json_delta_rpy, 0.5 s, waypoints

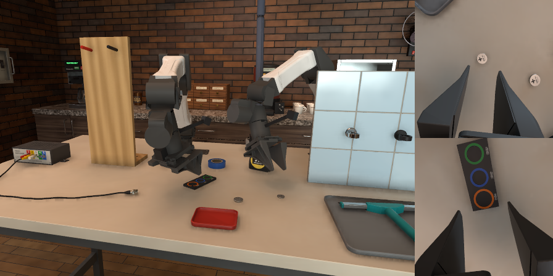R 422 -218 57, -23 17 -96, 55 83 2, 61. L 431 23 77, 52 20 -83, 47 -88 8, 37. Camera 1183 -95 333, -97 -10 -24, -10 99 0

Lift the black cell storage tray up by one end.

{"right": {"position": {"x": 1.1, "y": -0.6, "z": -0.1}, "rotation": {"roll": 0.0, "pitch": -0.1, "yaw": 0.1}}, "left": {"position": {"x": 9.5, "y": 6.0, "z": -25.0}}}
